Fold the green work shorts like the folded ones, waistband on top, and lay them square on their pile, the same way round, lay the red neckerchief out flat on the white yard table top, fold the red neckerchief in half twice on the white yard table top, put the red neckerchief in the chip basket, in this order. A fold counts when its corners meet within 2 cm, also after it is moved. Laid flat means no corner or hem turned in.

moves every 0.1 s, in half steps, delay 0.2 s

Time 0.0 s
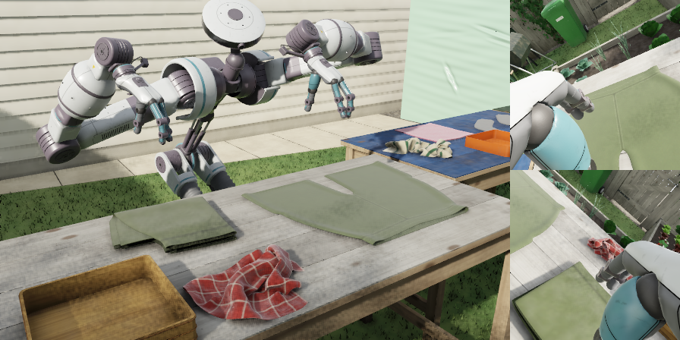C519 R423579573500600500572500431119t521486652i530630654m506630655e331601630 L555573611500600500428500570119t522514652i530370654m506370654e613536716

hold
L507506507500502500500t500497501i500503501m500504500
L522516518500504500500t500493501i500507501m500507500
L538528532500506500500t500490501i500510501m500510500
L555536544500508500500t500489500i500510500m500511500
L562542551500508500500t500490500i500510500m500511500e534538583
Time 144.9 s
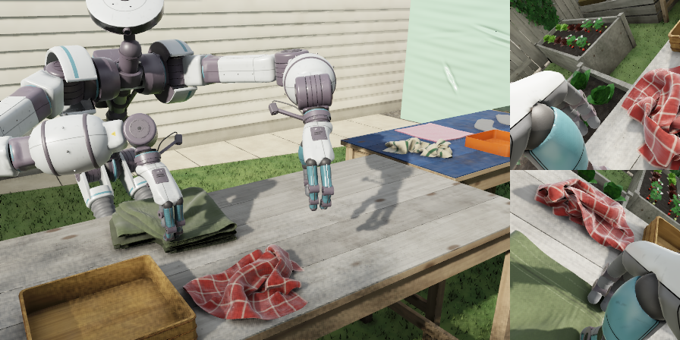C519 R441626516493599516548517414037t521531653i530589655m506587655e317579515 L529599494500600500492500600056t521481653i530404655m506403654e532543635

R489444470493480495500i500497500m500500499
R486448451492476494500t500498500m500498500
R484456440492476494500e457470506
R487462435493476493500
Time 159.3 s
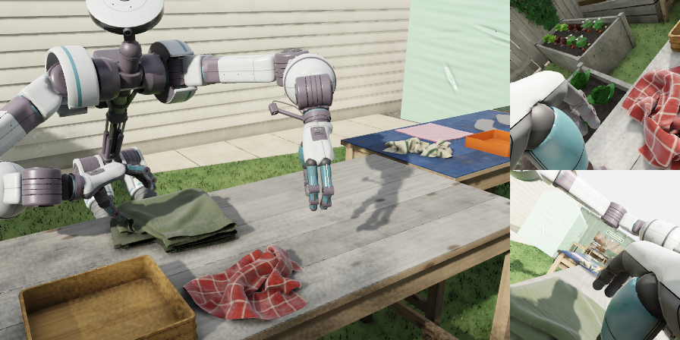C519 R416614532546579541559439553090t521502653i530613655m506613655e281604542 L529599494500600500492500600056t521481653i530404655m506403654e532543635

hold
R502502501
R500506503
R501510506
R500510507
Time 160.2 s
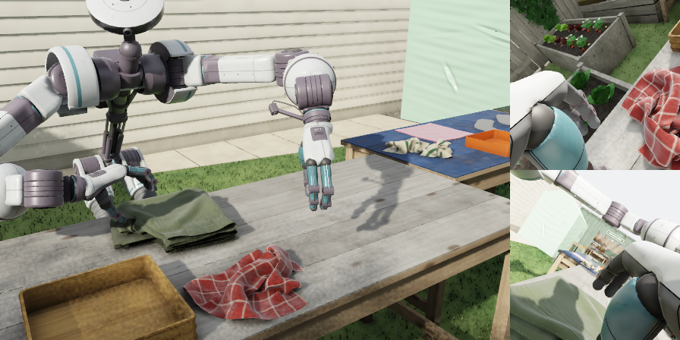C519 R416616533546579541559439553090t521502653i530613655m506613655e280605543 L529599494500600500492500600056t521481653i530404655m506403654e532543635

R499512504
R500510503
R500512503
R502512504
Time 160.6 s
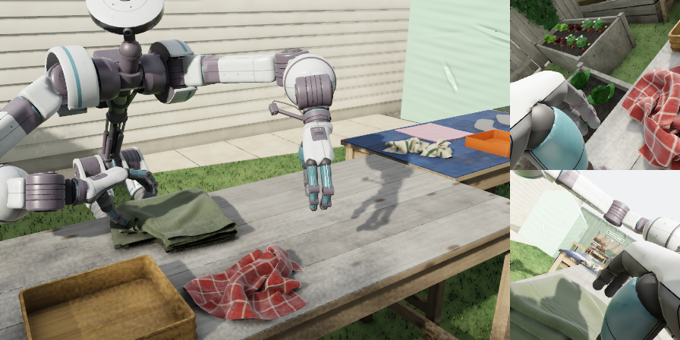C519 R416618534546579541559439553090t521502653i530613655m506613655e280606544 L529599494500600500492500600056t521481653i530404655m506403654e532543635

R500512503
R502512501
R500512500t500501500
R500500500
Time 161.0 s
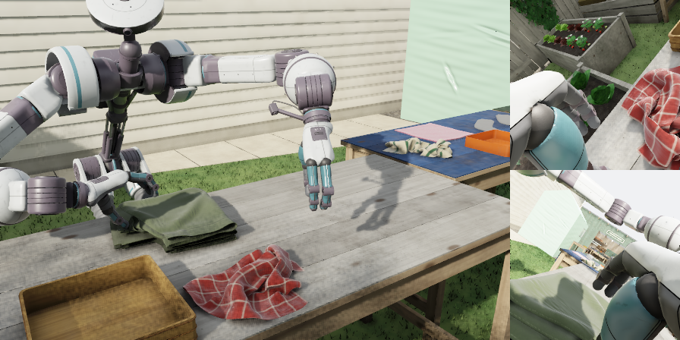C519 R416620535546579541559439553090t521502653i530613655m506613655e280607544 L529599494500600500492500600056t521481653i530404655m506403654e532543635

hold
Rt501499500
Rt501499500
hold
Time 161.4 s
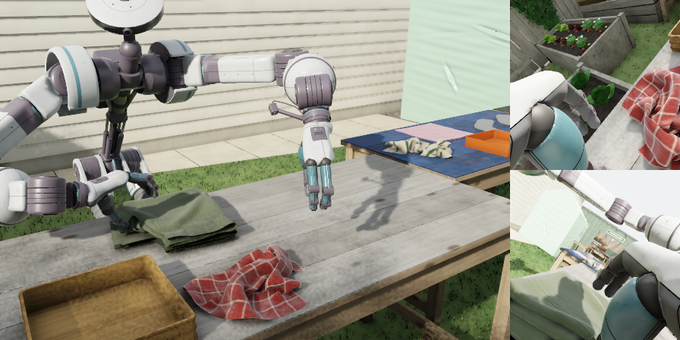C519 R416620535546579541559439553089t521504653i530613655m506613655e280607544 L529600494500600500492500600056t521481653i530404655m506403654e532543635

hold
R500494500t501499500
R501490498503500500500
R500490497
R496494495t500499500
R491496491t499500500
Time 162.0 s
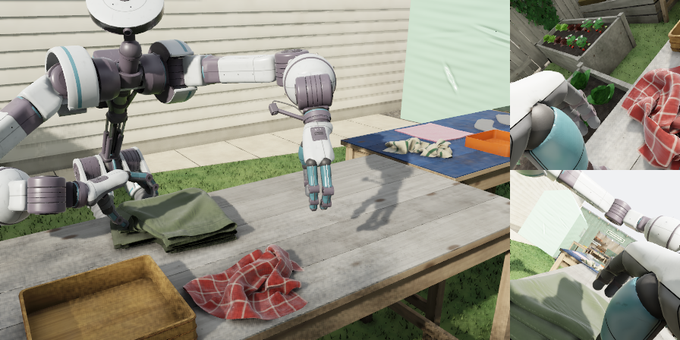C519 R416619535546579541559438553090t522503653i530613655m506613655e280607544 L529599494500600500492500600056t521481653i530404655m506403654e532543635

R490500490
hold
hold
hold
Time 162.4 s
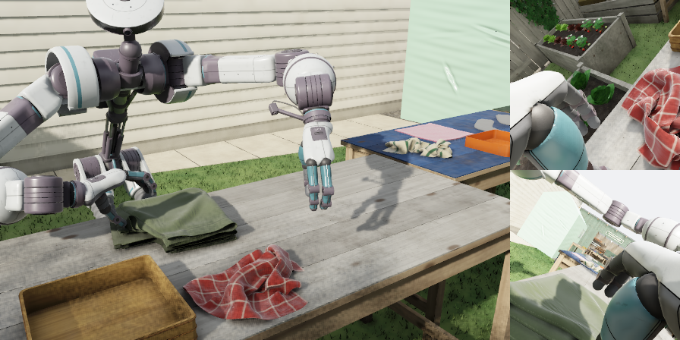C519 R415618533546578542559438552090t521502653i530613655m506613655e280607544 L529599494500600500492500600056t521481653i530404655m506403654e532543635

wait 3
R500504500
R500506500
R500510500
R500508500
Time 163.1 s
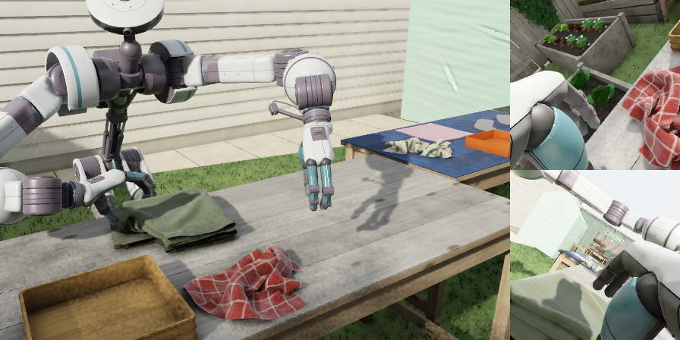C519 R415619533546578542559438552090t521503653i530613655m506613655e280607544 L529599494500600500492500600056t521481653i530404655m506403654e532543635

R500510500
R501508498
R503510500499500502500
R502500501500500500500
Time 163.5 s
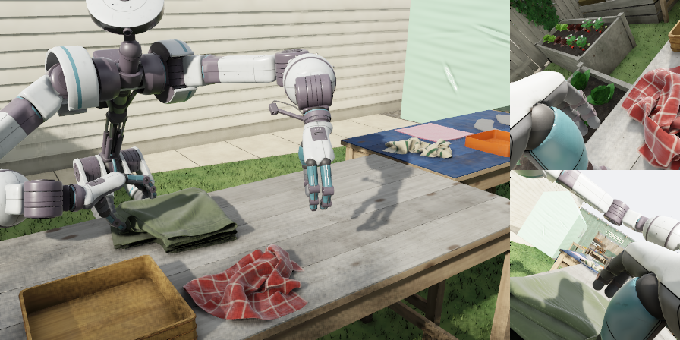C519 R415621533546578542559438552090t521503653i530613655m506613655e280607545 L529599494500600500492500600056t521481653i530404655m506403654e532543635

hold
Rt500498500
R500500500
hold
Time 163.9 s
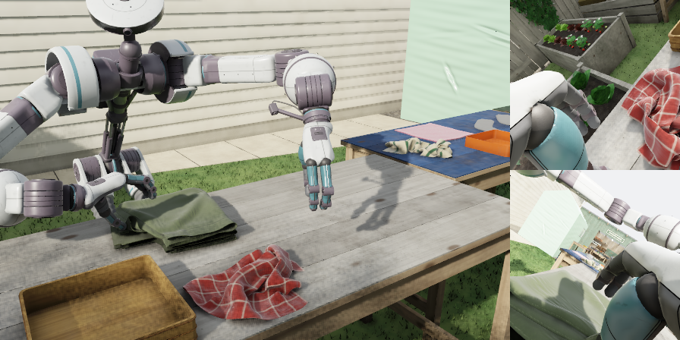C519 R415621533546579541559438552089t521503653i530613655m506613655e280607545 L529600494500600500492500600056t521481653i530404655m506403654e532543635

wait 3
R501500498
R501502496
R501502491
R501502491
R503502490t499498499
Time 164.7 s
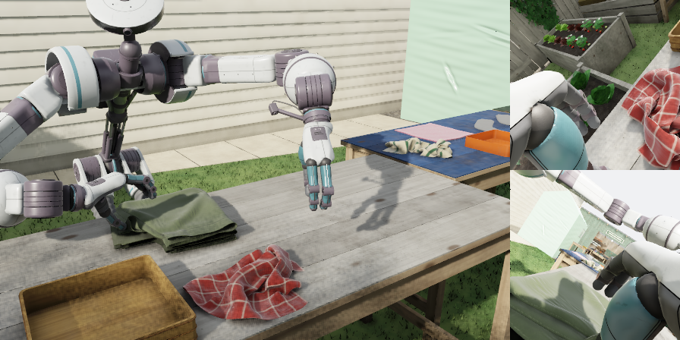C519 R415621533546579541559438552090t522503653i530613655m506613655e280608545 L529599494500600500492500600056t521481653i530404655m506403654e532543635

R501502491
R501502491
R501502491
R503502490t498497500
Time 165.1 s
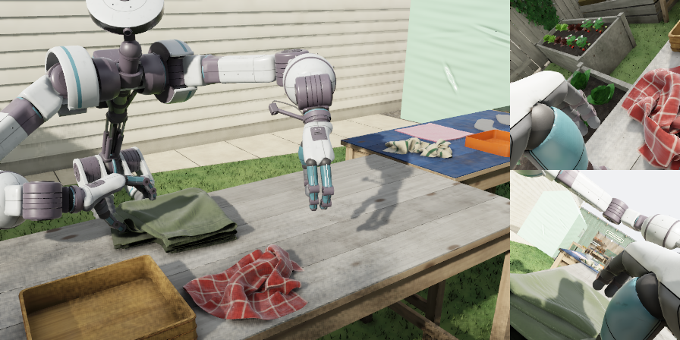C519 R415621531546579541559438552089t522503653i530613655m506613655e281608544 L529599494500600500492500600056t521481653i530404655m506403654e532543635

R501502488
R501502488
R500502490
R503502490
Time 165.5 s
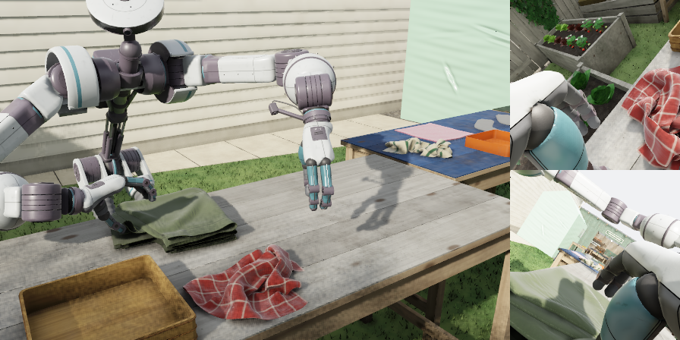C519 R415621529546579542559438552089t522504653i530613655m506613655e282609544 L529599494500600500492500600056t521481653i530404655m506403654e532543635

R503502490t497495500
R503502490t497494499
R501502488
R500502490
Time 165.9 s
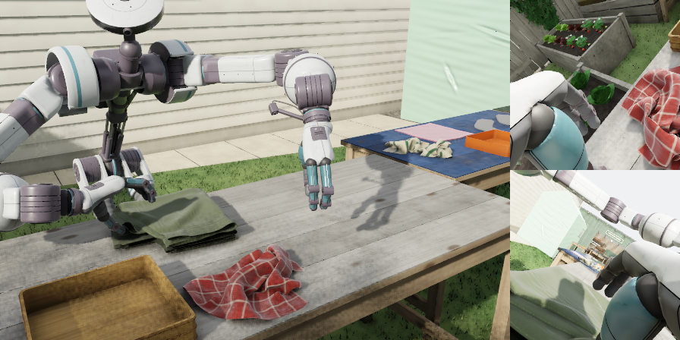C519 R416621527546578542559438552088t522504654i530613655m506613655e284609543 L529599494500600500492500600056t521481653i530404655m506403654e532543635

R500502493t497494499
Rt497494499
hold
Rt496494499
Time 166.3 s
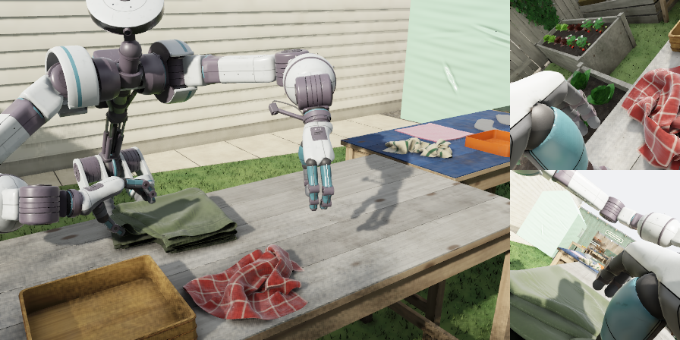C519 R416621526546578542559438552089t522504653i530613655m506613655e284609543 L529599494500600500492500600056t521481653i530404655m506403654e532543635

R500500500500500500500
R500498500
R497496500497500500500
R494496498
R488496496t499498500
R486496492498498499500t502502501
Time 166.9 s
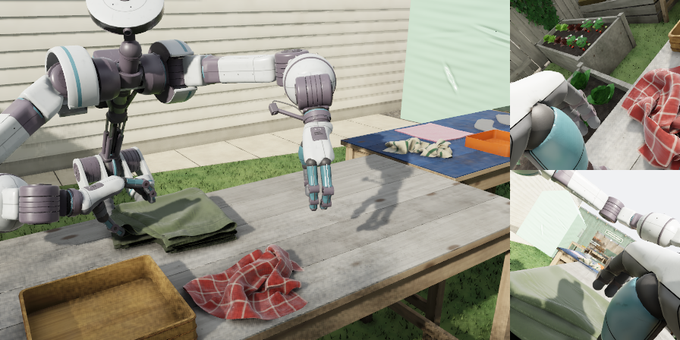C519 R416620526546579541559438552092t519500653i530613655m506613655e284609543 L529599494500600500492500600056t521481653i530404655m506403654e532543635

R484496491t503504501
R484498491
R484500491
R484500491
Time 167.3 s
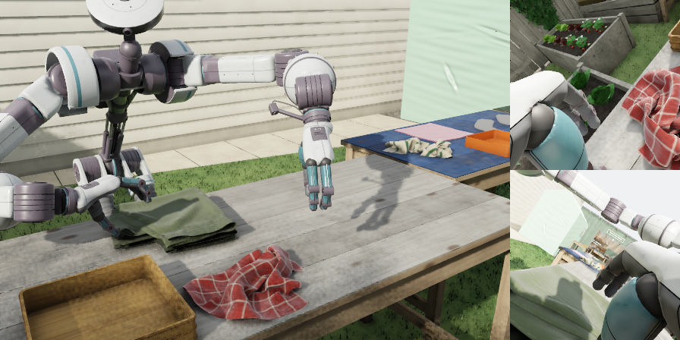C519 R413620524546579540559439553093t520500653i530613655m506613655e283608543 L529599494500600500492500600056t521481653i530404655m506403654e532543635

R485500490t500501500
R485500490
R485500490
R484498491
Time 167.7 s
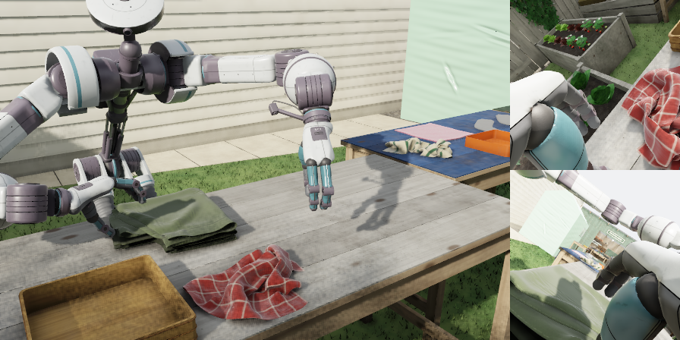C519 R410620523546579540558439553091t521502653i530613655m506613655e281607543 L529599494500600500492500600056t521481653i530404655m506403654e532543635

R484498491
R485498490
R485500490
R485500490e491488499
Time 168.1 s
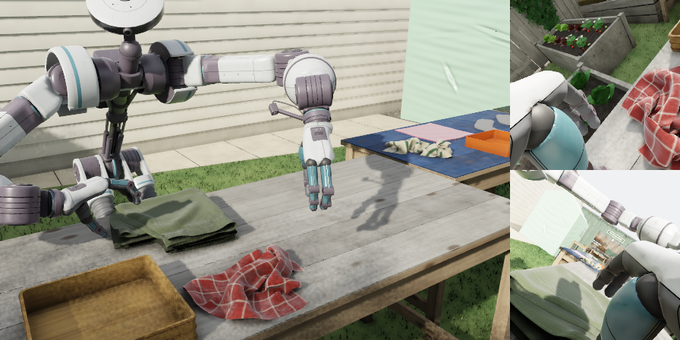C519 R407619521546579540558439553090t521502653i530613655m506613655e279605544 L529599494500600500492500600056t521481653i530404655m506403654e532543635

R485500490
R486498488
R487498491
R490498493
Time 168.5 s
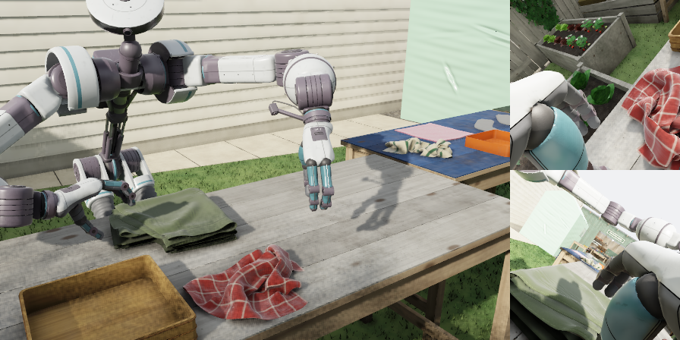C519 R404619519546579540558439553090t521502653i530613655m506613655e278604544 L529600494500600500492500600056t521481653i530404655m506403654e532543635

R493500495
hold
R498500499
hold
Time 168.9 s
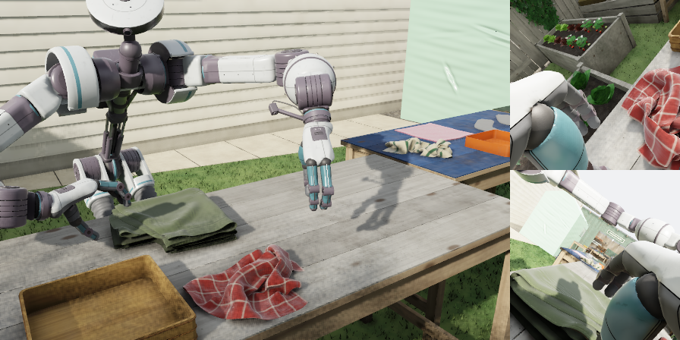C519 R402619517546579540558439553090t521502653i530613655m506613655e277603544 L529599494500600500492500600056t521481653i530404655m506403654e532543635

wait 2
R501492481499502502500t500502500i500499500m500498500
R506482460499504504500t500505500i500495500m500494500
R512472435498506506500t500509500i500492500m500491500
R521472422495506507500t500511500i500490500m500489500e547492462
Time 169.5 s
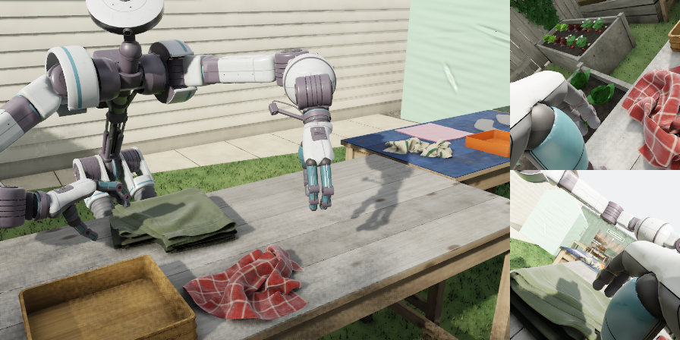C519 R402618515546580540559440553089t521503653i530613655m506612655e277603544 L529599494500600500492500600056t521481653i530404655m506403654e532543635

R527472414494508508500t500511500i500490500m500495500
R533472415494508508500t500506500i500496500m500498500
R534476424493508507500t500498500i500500499m500499500
R533482433493506507500t500499500i500498500m500496500
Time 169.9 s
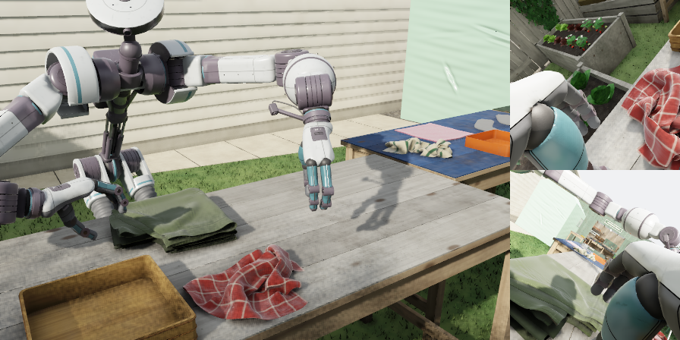C519 R406612499543583536565444552066t521515653i530601655m506602655e286602537 L529600494500600500492500600056t521481653i530404655m506403654e532543635

R526486450t500502500m500499500
R518490464496504502500t501515499i500490500m500496499
R510496483t500501500i500499500m500498500
Rt500502500i500499500m500498500
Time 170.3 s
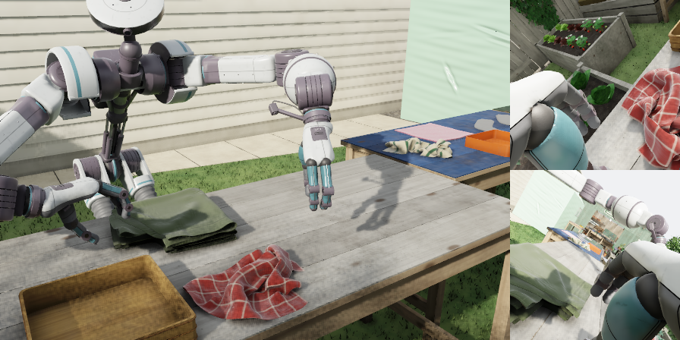C519 R412609487541585532568448551063t521516653i530599655m506600655e299601530 L529600494500600500492500600056t521481653i530404655m506403654e532543635

R500500500499500502500t500495500i500504500
Rt500498500
hold
R503500500500504500500t500504500i500495500m500496500e492494501 L500502497500502500500t500497500i500504500m500503500
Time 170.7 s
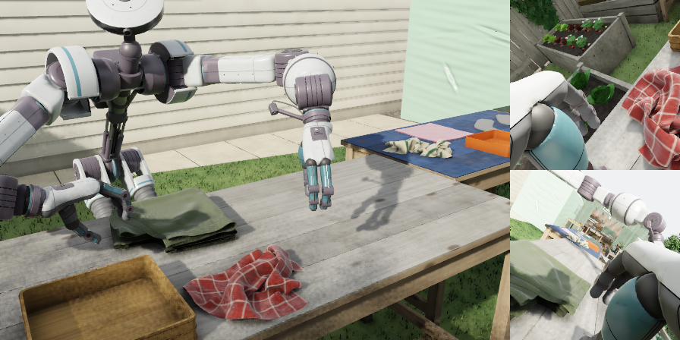C519 R412609485541586531569449551058t521519653i530597655m506598654e300601529 L529599494500600500492500600056t521481653i530404655m506403654e532543635

R507498497500512500500t500505500m500495500e484494506 L497502493498506499500t500495500i500505500m500504500
R513494495499522502500t500505500i500495500m500495500 L496504488495510497500i500505500m500504500
R520494492499530502500t500499500i500499500m500499500 L497506483493512495500t500499500i500501500m500499500
R526494491498534503500t500507499i500495499m500498499 L497508480495514494500t500493499i500505499m500502500
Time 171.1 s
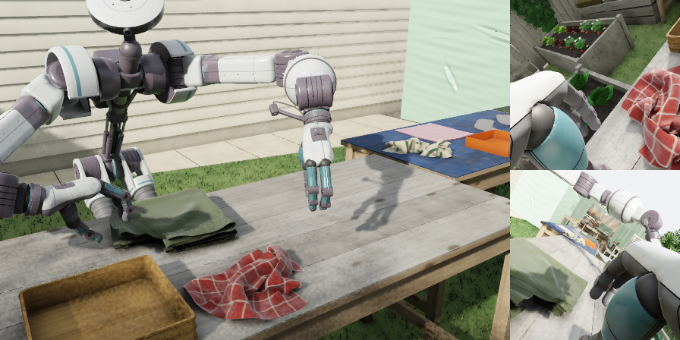C519 R413608485542586529572449547052t522522653i530594655m506594654e299600529 L528600493500600499494501600050t521477653i530407655m506406654e531543635

R529496491498536503500t499500500i500498500m500499500 L498508479495516494500t500500501i500501500m500501500
R529496491498536503500t500501500e465486512 L495508479495516494500t500498500i500502500m500501500
R529498491499536502500t501509499i500494499m500496500e465484512 L495510479493516495500t501491499i500505500m500503500
R527498492497538500500t500501500i500499500m500499500 L493508478493516495500t500500499i500499500m500501500
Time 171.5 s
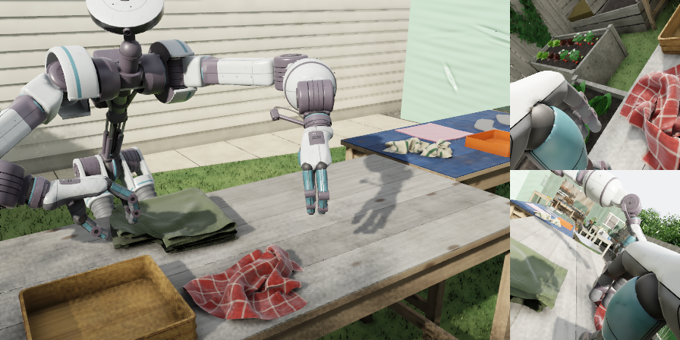C519 R419607482545588518582452530046t521525653i530590654m506592654e294599531 L528601489504600495505505600044t521474653i530411654m506408654e530546633

R531500495496538502500t500505500i500497500m500498500 L493510478493516495500t500502500
R531500495498536503500t499496501i500504501m500501501 L495512479495516494500
R533498494499536502500m500501500 L492512480495516494500
R533500494499536502500 L493512478493516495500
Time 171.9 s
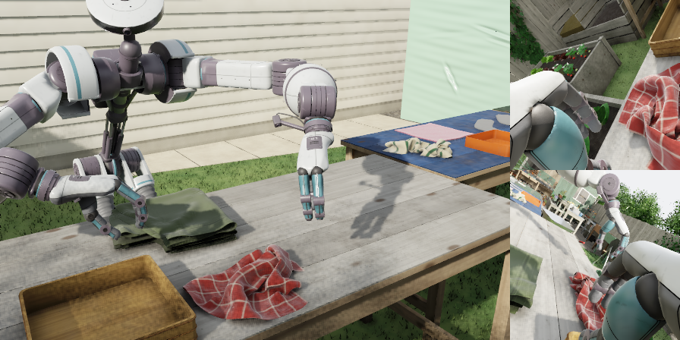C519 R425607480545589505589454509040t522529653i530588654m506590654e288595533 L527603485507599490516508598043t522473653i530410654m506409654e528550630

R535504495499538502500t500498500 L493512478493516495500
R538506498499538502500 L492514480493516495500
R541508497499536502500 L491514479493516493500
R541508497499536502500 L491514479493516493500
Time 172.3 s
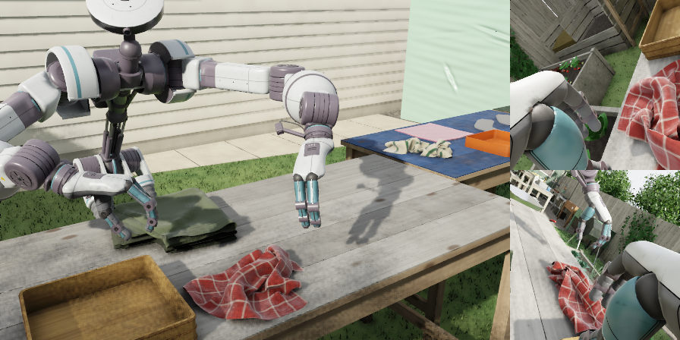C519 R431608478543590494589457486045t521526653i530591655m506591654e286592533 L525605480509599486528511595044t521474653i530409654m506409654e526554626

R541510497499536502500e529518491 L491516479494518491500
R542512500499536502500 L491514479496518492500
R537512499500536503500 L491516479494516491500e485510480
R538514498500536503500 L489518477495518489500
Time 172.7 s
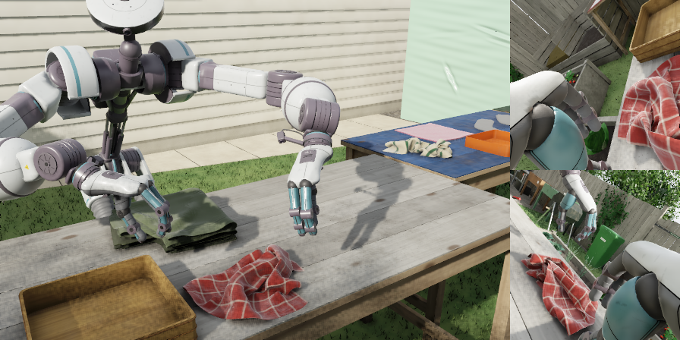C519 R439610477539591484584458465046t521525653i530591655m506591654e290593531 L524608476512597480540514591044t521474653i530409654m506409654e524558623

R540518496500536503500 L487522474494522488500
R541522497500536503500 L482530467493526485500
R541526495500534503500 L481536464492528484500
R539528493500532503500 L478536465492528484500
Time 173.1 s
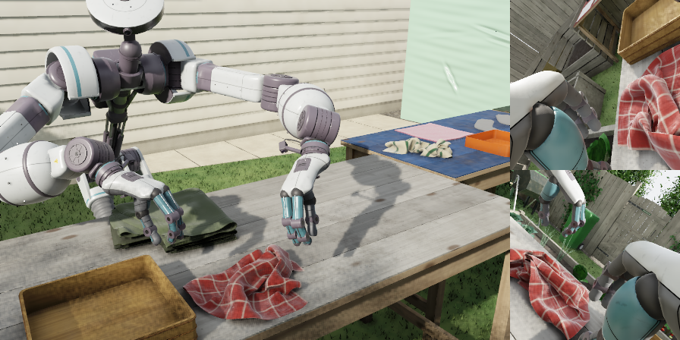C519 R447613477533592477574460445046t521525653i530591655m506591654e300603530 L521612471516595475553514584044t521474653i530409654m506409654e519561618

R532528496500528503500 L480532469493526485500
R524524497500524503500 L484526474494520488500
R516520499499518502500 L487520481494514491500
R510514500499512502500 L494512488497510493500
